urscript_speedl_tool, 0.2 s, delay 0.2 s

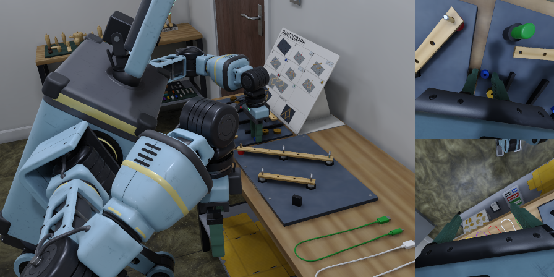R -21 513 613, 0 100 -1, 3 1 100, 110. L 111 726 1325, 0 100 0, -30 0 95, 31. Base. Camera 744, -4 48 88, 100 8 0

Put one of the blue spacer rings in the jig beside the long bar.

speedl(in_tool([0.000, 0.000, 0.000, 0.00, 0.00, 0.00]), a=5) # right
rq_move(0) # right
speedl(in_tool([0.000, 0.000, 0.000, -0.04, 0.03, 0.00]), a=5) # left
rq_move(255) # left
set_base([0.000, 0.000, 0.00])
